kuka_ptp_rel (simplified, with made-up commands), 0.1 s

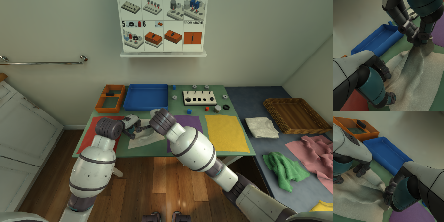R joints 35 15 -46 124 -1 -95 40, 535 55 83, 1 0 -100, 98 17 1, 0, tips 20 49 152, 31 58 153, 6 59 154. L joints 12 18 -7 126 17 -78 4, 537 195 24, 2 0 -100, -97 24 -2, 42, tips 21 -27 153, 30 -88 155, 6 -89 154. Torso joints 510. Base. Head 0 52. Camera 170 0 694, 61 0 -79, 0 -100 0

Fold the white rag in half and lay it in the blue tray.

L: PTP_REL {A1 -0.13, A2 0.03, A3 0.04, A4 -0.04, A5 0.03, A6 0.17, A7 -0.03}
L: GRIP(42.4)
